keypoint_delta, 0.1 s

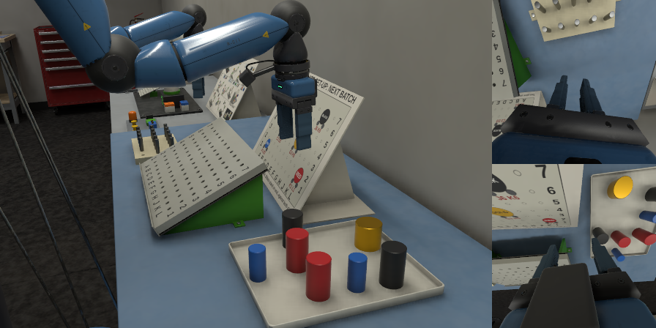R 87 281 874, 4 100 2, 36 0 -93, 66. L -156 294 1401, 0 100 0, 8 0 100, 27. Base. Camera 474, -1 36 93, 100 4 0

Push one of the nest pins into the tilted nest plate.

R490519455509499502505498500 L503500497507501499493501502
